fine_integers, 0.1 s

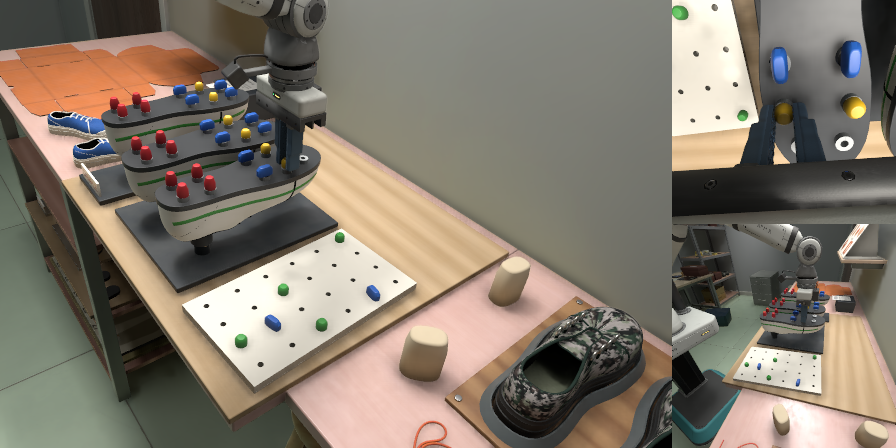R 644 277 165, 0 0 -100, -29 96 0, 15. Camera 407 -384 558, 36 72 -59, 92 -39 9
64405,27734,16507,4543,-31046,51,1465

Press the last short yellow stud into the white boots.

64415,27741,15443,4540,-31037,63,0
